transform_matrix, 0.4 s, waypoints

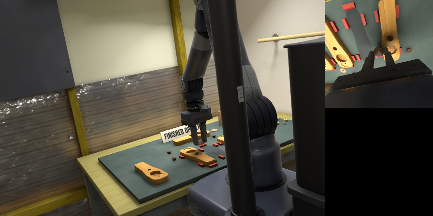R 371 -37 73, 0 -1 -100, -8 100 -1, 30. Base. Camera -515 540 437, 88 -44 -20, -47 -87 -15
matrix: -0.997 -0.082 0.000 0.371 -0.082 0.997 -0.013 -0.037 0.001 -0.013 -1.000 0.073; gripper: 0.030
base: 0.000 0.000 0.000

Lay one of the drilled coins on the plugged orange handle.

matrix: -0.905 0.424 -0.008 0.402 0.425 0.905 -0.014 -0.009 0.001 -0.016 -1.000 0.074; gripper: 0.000
